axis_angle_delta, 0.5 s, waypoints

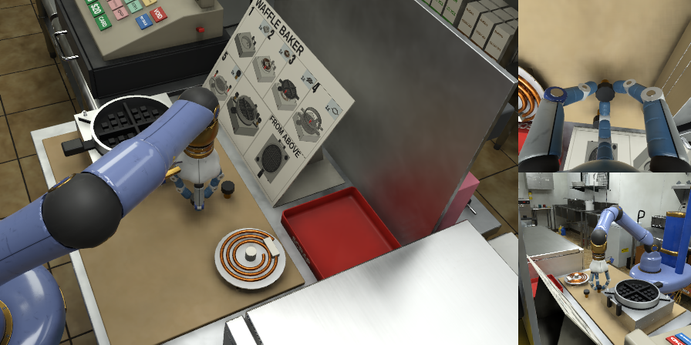R 541 81 48, 0 0 -100, 35 94 0, 27, tips 0 -21 146, 20 12 146, -18 11 146. Base. Camera 256 -578 938, 37 56 -74, 88 -46 8

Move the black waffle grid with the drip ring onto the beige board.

position: 0.0 0.2 3.5; rotation: 0.32 -0.91 -0.26 5.4; gripper: 6.0; thumb: 0.0 -1.7 0.1; index: 1.4 0.8 0.1; middle: -1.5 0.9 0.1
base: 0.0 0.0 0.0
